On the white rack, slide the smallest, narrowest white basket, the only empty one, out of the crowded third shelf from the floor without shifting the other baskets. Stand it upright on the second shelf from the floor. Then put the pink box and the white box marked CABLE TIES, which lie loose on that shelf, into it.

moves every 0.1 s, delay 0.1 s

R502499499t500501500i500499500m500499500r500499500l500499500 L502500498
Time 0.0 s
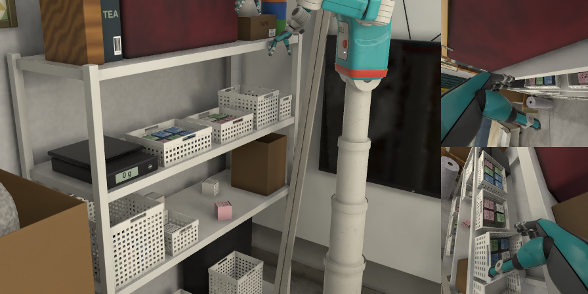C518 R561569758500600499401500486064t510492581i514569582m503570583r492570580l481569568e606494785 L526524698500600500599500514064t510508581i514431582m503430583r492430580l481431568e574509660

R504504500500501500500t500512501i500488501m500488500r500488500l500491504
R507511501499502499500t500513501i500487501
R510516503499503499500t500513500i500488500m500488500r500489500l500492503 L503499499
R512519506499504500500t500510500i500490500m500488500r500489500l500491501
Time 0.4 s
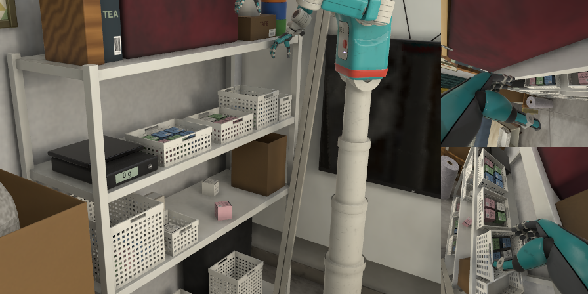C518 R563573759501600498401501489043t510505582i514557583m503558583r492558580l481560571e606498787 L526525698500600500599500514064t510508581i514431582m503430583r492430580l481431568e574509660

R514522511500505501500t500504500i500499500m500498500r500494500
R517526517502508502500t501521495i500489498m500492498r500493500l500493500
R520529524505510505500t500507499i500495499m500498499r500497500
R521530531508512508500t502522493i500486497m500492498
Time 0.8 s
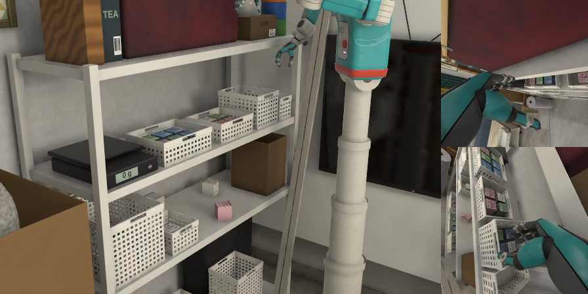C518 R569584766498600501400498500018t510520580i514547582m503550582r492550581l482551572e610507791 L526524698500600500599500514064t510508581i514431582m503430583r492430580l481431568e574509660

R519530535509513509500t500493502i500502501m500499501
R516530535510513509500
R511532535510513509500
R507535535510514508500
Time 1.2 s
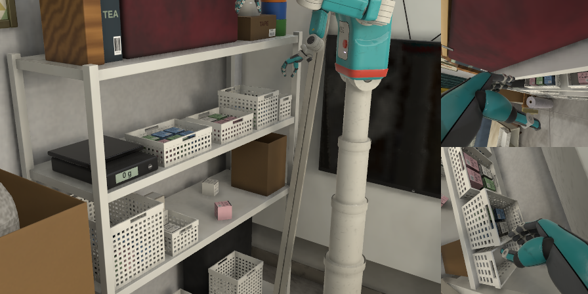C518 R575597782486598516403484517023t510515582i514548583m503549583r492549581l482551572e610518793 L526524698500600500599500514064t510508581i514431582m503430583r492430580l481431568e574509660

R505535533510514507500
R503533530509512507500
R502527524507510506500
R501520517505508504500
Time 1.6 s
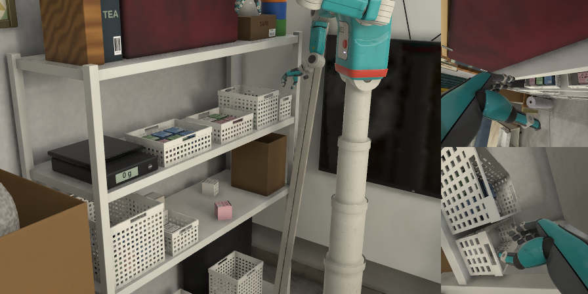C518 R575611795481593530409471531026t510513582i514549583m503549583r492549581l482551572e607533792 L526524698500600500599500514064t510508581i514431582m503430583r492430580l481431568e574509660

R501511510503505502500
R501504503
hold
hold
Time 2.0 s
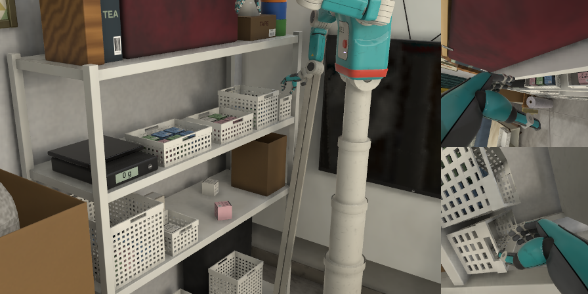C518 R575614798481592533411469534026t510513582i514549583m503549583r492549581l482551572e607537791 L526524698500600500599500514064t510508581i514431582m503430583r492430580l481431568e574509660

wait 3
R503498499
hold
hold
R501501499
R500509500
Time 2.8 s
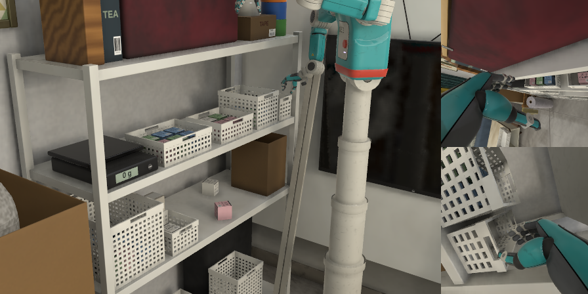C518 R575614798481592533411469534026t510513582i514549583m503549583r492549581l482551572e607537791 L526524698500600500599500514064t510508581i514431582m503430583r492430580l481431568e574509660

R499518502500499500500
R499523505
R499523505
R499519504
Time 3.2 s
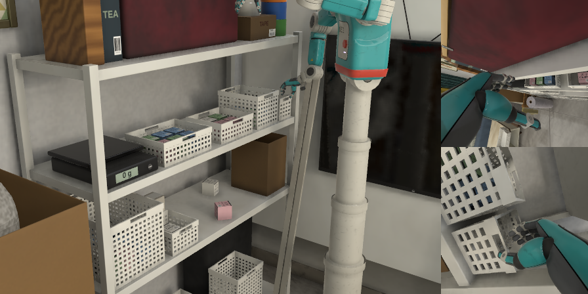C518 R574620799480592533411469533026t510513582i514549583m503549583r492549581l482551572e607542789 L526524698500600500599500514064t510508581i514431582m503430583r492430580l481431568e574509660

R500513503
R501507501
hold
hold
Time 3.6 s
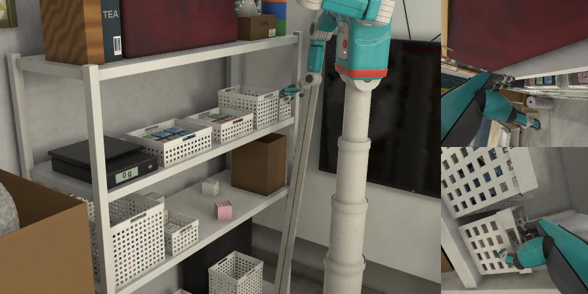C518 R574627801480592533411469533026t510513582i514549583m503549583r492549581l482551572e607549786 L526524698500600500599500514064t510508581i514431582m503430583r492430580l481431568e574509660

Rt500507500i500494500m500495500r500495500l500494500
hold
Rt500507500i500494500m500495500r500494500l500494500
Rt500506500i500493500m500495500r500494500l500495500
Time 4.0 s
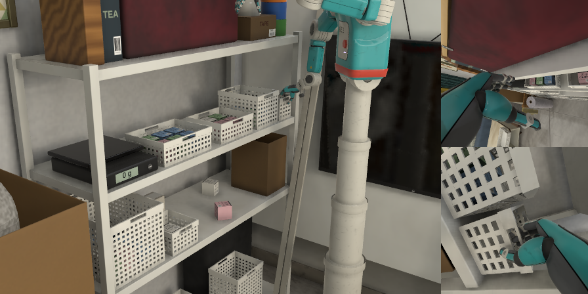C518 R574627801480592533411469533014t510520582i514543583m503544583r492545581l482545572e606549786 L526524698500600500599500514064t510508581i514431582m503430583r492430580l481431568e574509660

Rt500505500i500494500m500495500r500494500l500495500
Rt500505500i500493500m500495500r500494500l500495500
Rt500506500i500498500m500495500r500494500l500495500
Ri500500499m500495500r500494500l500495500
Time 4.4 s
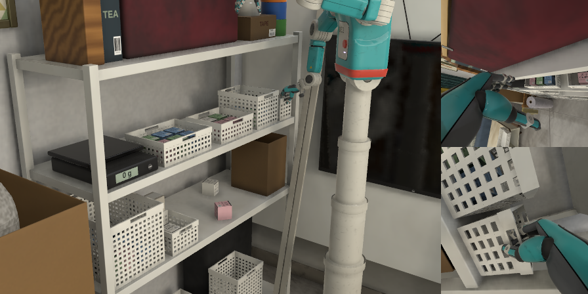C518 R574626801480592533411469533004t510524583i514538584m503538583r492537581l481539572e606548786 L526524698500600500599500514064t510508581i514431582m503430583r492430580l481431568e574509660

Rt500501499m500495500r500495500l500495500
Rt500509497i500493498m500498499r500495499l500494500
Rt502523489i499485495m500495497r500496499
Rt505534478i498480491m501492495r501494497l501496499
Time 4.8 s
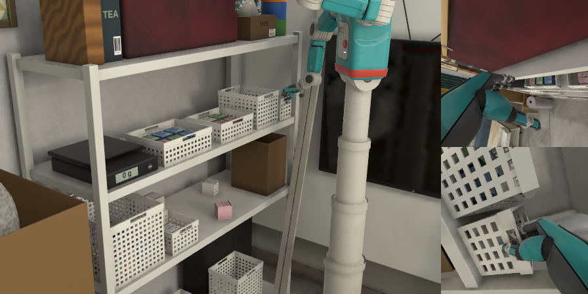C518 R574626801480592533411469533000t510526583i514536583m502535583r491533581l481533572e606548786 L526524698500600500599500514064t510508581i514431582m503430583r492430580l481431568e574509660

Rt506536472i498479488m501491494r502494497l502498499
Rt506537473l503497499
R501499500500500501500t505536473m500492495l502498499
Rt504535474i498479488r500496498l501499500
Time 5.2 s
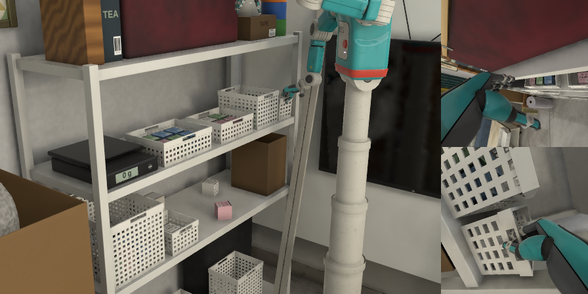C518 R574627801481592533411470533000t512528582i514536583m502534582r493532580l482531572e606548786 L526524698500600500599500514064t510508581i514431582m503430583r492430580l481431568e574509660

R501499499
Ri498478487l499500500
hold
hold
R503497496499498499500
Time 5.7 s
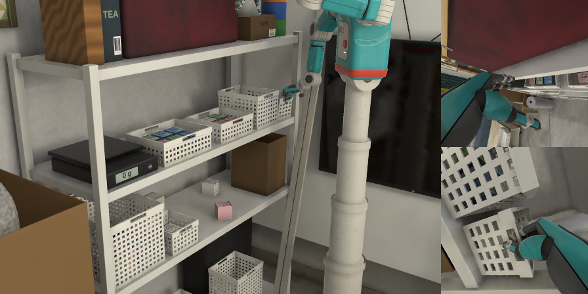C518 R574627801480592533411469533000t512528582i514536583m501534582r491531580l481531572e606548786 L526524698500600500599500514064t510508581i514431582m503430583r492430580l481431568e574509660

R504495494497497497500t503535474m502493496r501496498l501499500
R506494492497496496500
R509495491497496496500
R515496488498496498500
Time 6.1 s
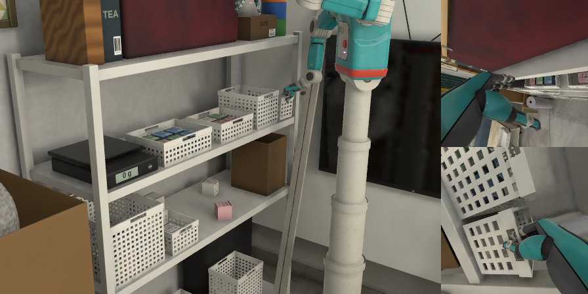C518 R576625798484595528408476530000t511528582i514536583m501534582r491531580l482531572e607545788 L526524698500600500599500514064t510508581i514431582m503430583r492430580l481431568e574509660

R520497485
R525498482500498500500
R527499480
R529499478t502534474i498477486l500499499
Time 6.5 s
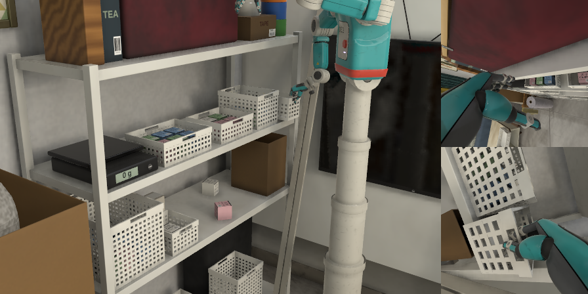C518 R585625791484595526407477527000t512528582i514536583m501534582r491531580l482531572e609545788 L526524698500600500599500514064t510508581i514431582m503430583r492430580l481431568e574509660

R529499477
R530499478
R530499479
R530498479500499501500
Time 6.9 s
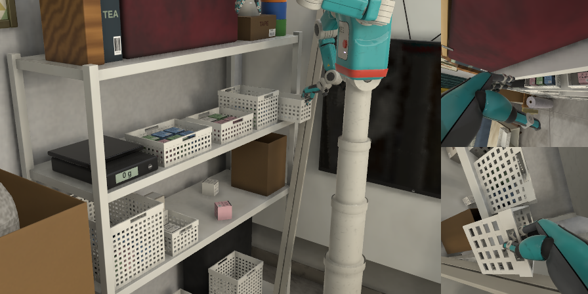C518 R597624783484595526407477527000t511528582i514536583m501534582r491531580l481531572e612548787 L526524698500600500599500514064t510508581i514431582m503430583r492430580l481431568e574509660

R530496479
R530495480501498500500
R529495481501498500500
R527493481501496501500
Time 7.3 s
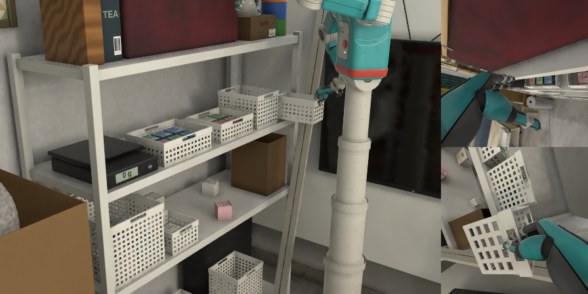C518 R609623774483595526406477525000t511528582i514536583m501534582r491531580l481531572e617551785 L526524698500600500599500514064t510508581i514431582m503430583r492430580l481431568e574509660

R522491481500494501500t501534475
R514488479500489500500
R507485477500485500500
R499484478501482501500
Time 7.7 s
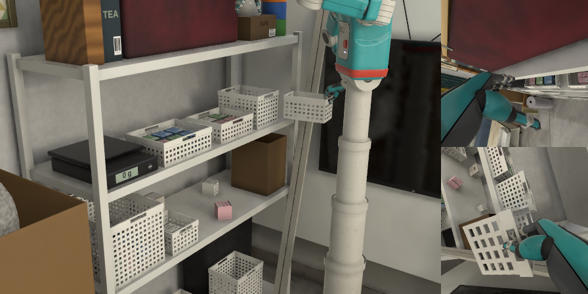C518 R615618766480595523403477511000t510528582i514536583m501534582r491532580l481532572e619552784 L526524698500600500599500514064t510508581i514431582m503430583r492430580l481431568e574509660

R494483479501481501500
R491483481500481500500
R490483482500481500500
R489484483500482500500
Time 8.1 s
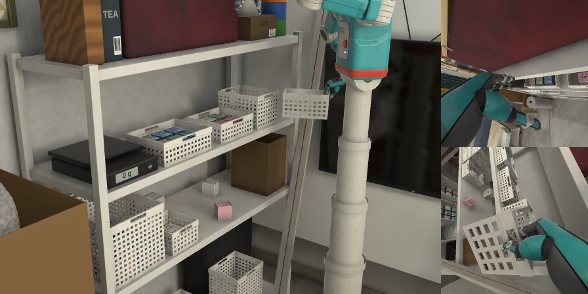C518 R611611758474595517404477484000t510528582i514536583m501534582r491532580l481532572e616548787 L526524698500600500599500514064t510508581i514431582m503430583r492430580l481431568e574509660

R489486484500483501500
R491489488500486501500
R493492491500490501500
R497495495
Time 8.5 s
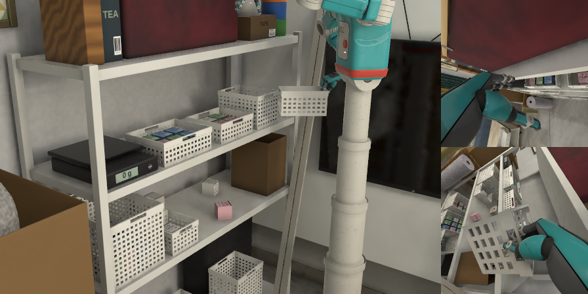C518 R607607753471595512409477465000t510528582i514536583m501534582r491532580l481532572e614543789 L526524698500600500599500514064t510508581i514431582m503430583r492430580l481431568e574509660

hold
Rt501534475i498476485m502492496r502495498l500499500
hold
hold
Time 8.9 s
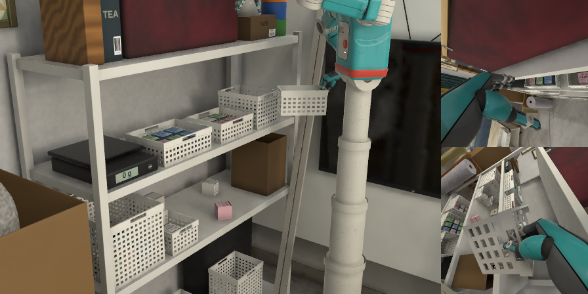C518 R606606753471595511410476464000t510528582i514536583m501534582r492532581l481532572e614543789 L526524698500600500599500514064t510508581i514431582m503430583r492430580l481431568e574509660

hold
hold
R501500499
hold
hold
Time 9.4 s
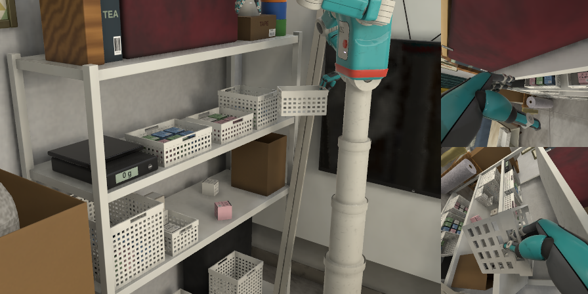C518 R606607753471595511410476464000t510528582i514536583m501534582r492532581l481532572e614543789 L526524698500600500599500514064t510508581i514431582m503430583r492430580l481431568e574509660

Rt500534475m502492495r500495497l501497499
hold
Rm501493496
R501500498m498497499l500498499 L502501499
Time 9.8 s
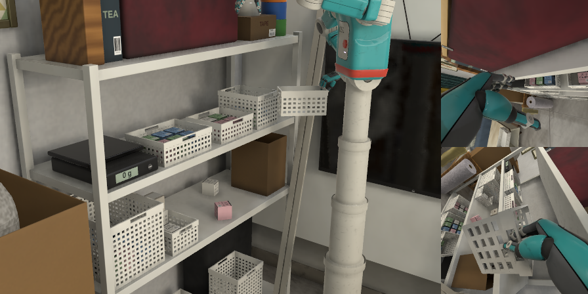C518 R606607753471595511410476464000t510527582i514536583m505534582r491531580l481531572e614543789 L526524698500600500599500514064t510508581i514431582m503430583r492430580l481431568e574509660

R501502498 L502503499
R502506499m501494497e498505501 L502506498e501504501
R502509499m501493496l501498499e499508501 L502509498e501506501
R501512499e500511502 L502512498e501510501
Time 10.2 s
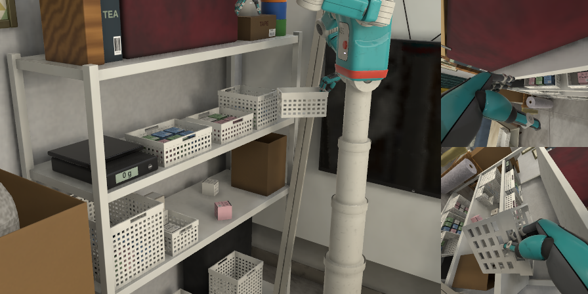C518 R606609753471595511410476464000t510527582i514536583m503534583r491532581l481532572e614546789 L526527698500600500599500514064t510508581i514431582m503430583r492430580l481431568e574511660

R502515499500500500500m500494497e501514502 L502515499e501513501
R502519499e501517502 L502519499e501517501
R502522499e501519501 L502522498e500519500
R501524499e502521499 L502525498e500521499
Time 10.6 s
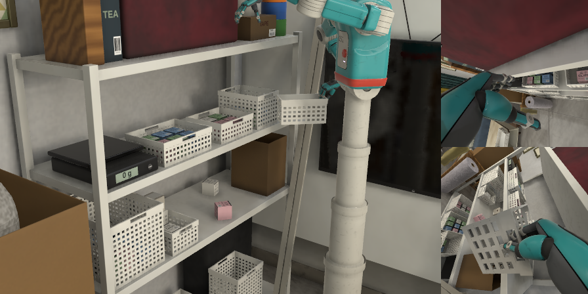C518 R606616753471595511410477464000t510527582i514536583m503534583r491532581l481532572e614551789 L526534698500600500599500514064t510508581i514431582m503430583r492430580l481431568e574515659

R501523499e501521500 L503524499e500520500
R501521499e501520501 L503522499e500520501
R502521499e501520501 L502521498e500520501
R502521499e500520500 L502521498e500520501
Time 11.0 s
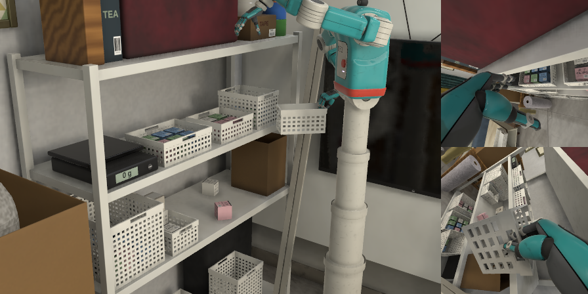C518 R606627753471595511410477464000t510527582i514536583m503534583r491532581l481532572e615562789 L526545698500600500599500514064t510508581i514431582m503430583r492430580l481431568e574526658

R502519499e500519501 L502519499e500519502
R501520499t501534476l502497499e500520501 L502521499e500520502
R501522499e500521501 L502522499e500522501
R501522499e500521500 L502522498e499522501
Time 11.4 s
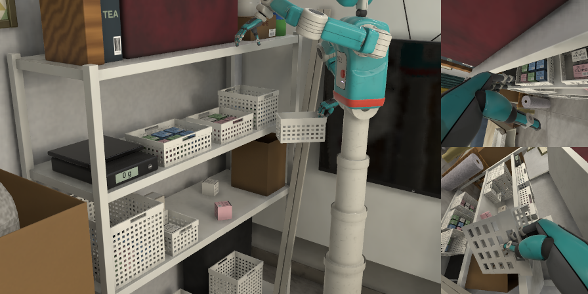C518 R606636753471595511410477464000t510527582i514536583m503534583r491532580l481532572e616571789 L526554698500600500599500514064t510508581i514431582m503430583r492430580l481431568e574534658

R502520499e500520500 L502520498e499520501
R501519499e500519501 L502520499e500519501
R501519499e500519501 L502519499e500520502
R501521499e500520500 L502521499e499521501
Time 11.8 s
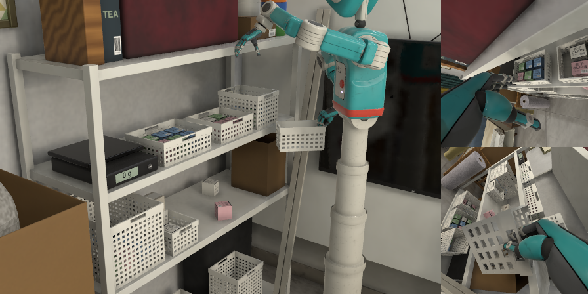C518 R606645753471595511410477464000t510527582i514536583m503534583r491532580l481531572e616580789 L526563698500600500599500514064t510508581i514431582m503430583r492430580l481431568e574543658

R502519499e499519500 L502520499e499519501
R501517499e499517501 L502517498e500518502
R501519499e500519501 L502519498e500520501
R501520499e500520501 L502521499e499521501
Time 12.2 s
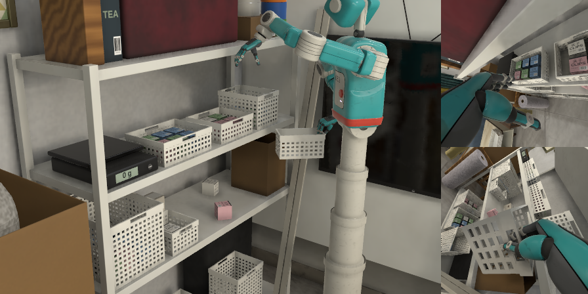C518 R606654753471595511409477464000t510527582i514536583m503534583r491532580l481531572e616588789 L526571698500600500599500514064t510508581i514431582m503430583r492430580l481431568e574551658

R501520499e499520500 L502521499e499521501
R501520499e499519500 L502520499e499520501
R502518499e500518501 L501518499e499518501
R502518499e500518501 L501518499e499518501
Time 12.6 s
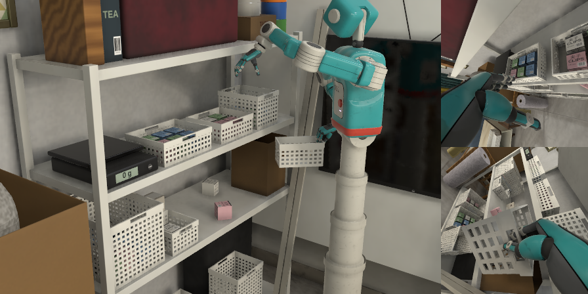C518 R606662753471595511410477464000t510527582i514536583m503534583r491532580l481531572e616597789 L526580698500600500599500514064t510508581i514431582m503430583r492430580l481431568e574559658

R501518499e499518501 L502519499e499519501
R501519499e499519501 L502520498e499520500
R501519499i498476484m500495497l503497499e499519501 L502520498e499520501
R501521499e500520500 L502521499e499521501
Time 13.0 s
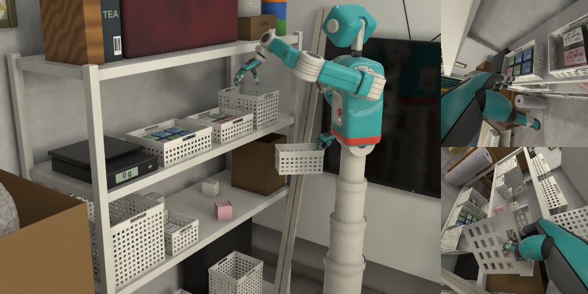C518 R606670753471595511410477464000t510527582i514536583m503534583r491532580l481531572e616605789 L526588698500600500599500514064t510508581i514431582m503430583r492430580l481431568e574567657

R501520499e500520500 L502520499e499520501
R502519499e499519501 L502519499e499520501
R501519499e499519501 L502520499e499521501
R501520499e499520500 L502521499e499521501
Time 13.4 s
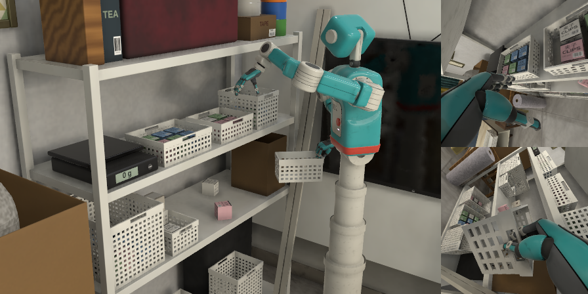C518 R606679753471595511409477464000t510527582i514536583m503534583r491531580l481531572e616614789 L526597698500600500599500514064t510508581i514431582m503430583r492430580l481431568e573575657

R501521499e499520500 L501521499e499521501
R501520499e499520500 L501520499e499520501
R501519499e499519501 L502519499e499520501
R502521500e500520500 L502521498e499521500
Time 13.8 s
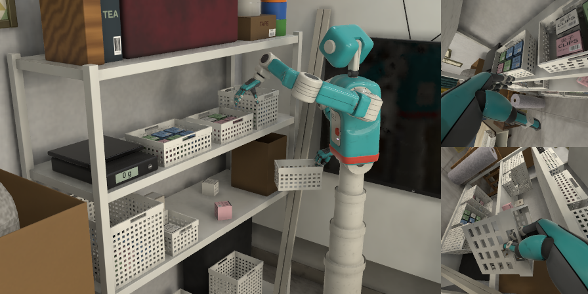C518 R606688752471595511410477464000t510527582i514536583m503534583r491531580l481531572e616622789 L526606698500600500599500514064t510508581i514431582m503430583r492430580l481431568e573584657

R501520500e499519500 L502520498e498521500
R501518499e499518500 L502519499e498519501
R501517499e499517501 L502518499e499518501
R502520499e500519500 L502519499e499520501
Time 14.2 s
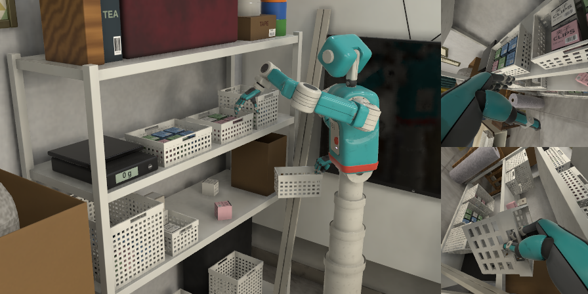C518 R606696753471595511410477464000t510527582i514536583m503534583r491531580l481531572e616630789 L526614698500600500599500514064t510508581i514431582m503430583r492430580l481431568e572592656

R501519499e499519500 L502519499e498520501
R501517499e499518501 L501518499e499518501
R501515500e498516502 L501515499e499517502
R501512500e498514502 L502512499e499515502
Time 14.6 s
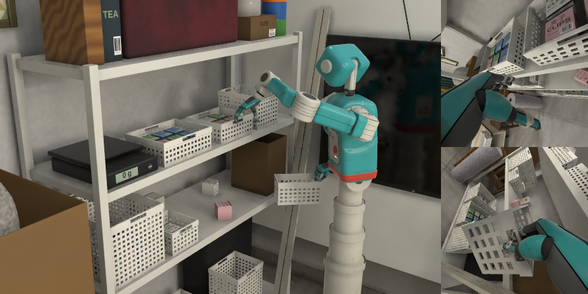C518 R606704753471595511410477464000t510527583i514536583m503534582r491531580l481531572e616638789 L526622698500600500599500514064t510508581i514431582m503430583r492430580l481431568e572599656

R501508499e499509501 L502508499e500511501
R501505499 L502505499
hold
Rt502534476i498476484m500496498r502495498l501497498
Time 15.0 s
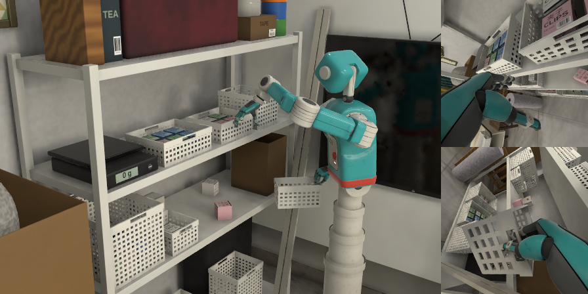C518 R606706753471595511410477464000t510527582i514536583m503534582r491531580l481531572e616641789 L526624698500600500599500514064t510508581i514431582m503430583r492430580l481431568e572602656

hold
hold
R489499499502501501500
R475498498503503501500
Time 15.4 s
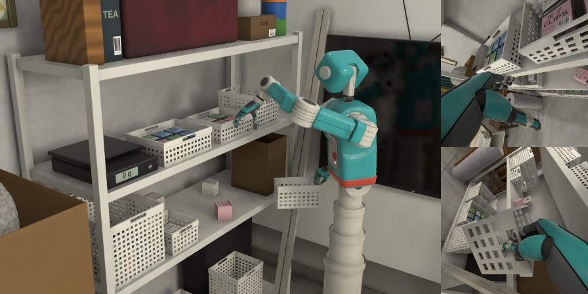C518 R605706753471595512409477465000t511527583i514536583m503534583r492531581l481531572e616641789 L526624698500600500599500514064t510508581i514431582m503430583r492430580l481431568e572602656

R461497498504505501500
R452496498505507500500
R447496498506507500500
R445495497505506500500
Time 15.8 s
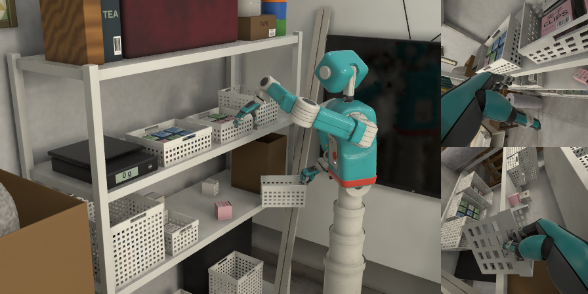C518 R585705752473594521406480471000t511527583i514536583m503534583r492531581l481531572e610641790 L526624698500600500599500514064t510508581i514431582m503430583r492430580l481431568e572602656

R444495497504505500500
R444496498503504499500
R445496499502503498500
R445496500500502498500
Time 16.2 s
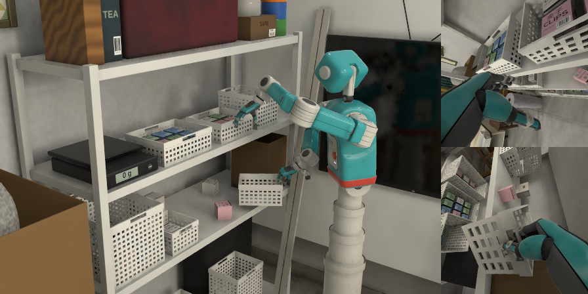C518 R561704752476593527405483476000t511527583i514536583m503534583r492531581l481531572e604644788 L526624698500600500599500514064t510508581i514431582m503430583r492430580l481431568e572602656

R444497501498502500500
R445499501496503501500
R448502502494505503500
R452506502494506505500
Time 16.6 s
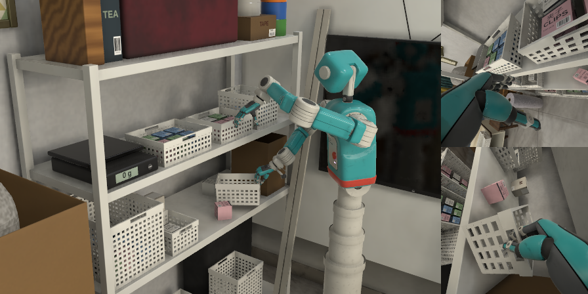C518 R538704752477595523404481481000t511527583i514536583m503534583r492531581l481531572e597650783 L526624698500600500599500514064t510508581i514431582m503430583r492430580l481431568e572602656

R464511502495505505500
R478514501497504503500
R490514501498502502500
R497511500t501534476r500496498l502497499
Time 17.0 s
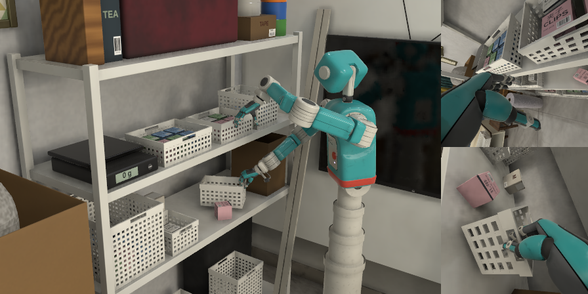C518 R526710753474595519404476488000t511527583i514536583m503534583r492531581l481531572e592656776 L526624698500600500599500514064t510508581i514431582m503430583r492430580l481431568e572602656

R501506500
hold
hold
hold
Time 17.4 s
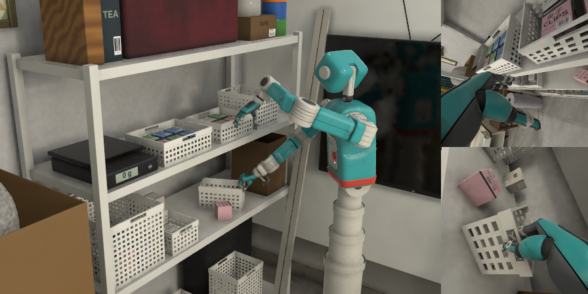C518 R526711753474595519404476488000t511527583i514536583m503534583r491531581l481531572e592657775 L526624698500600500599500514064t510508581i514431582m503430583r492430580l481431568e572602656

Rr501495498
hold
R501498500
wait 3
Rt499520491i499487494m500498499r501498499l501499499
Rt500501500i500499500m500499500r500499500l501500500
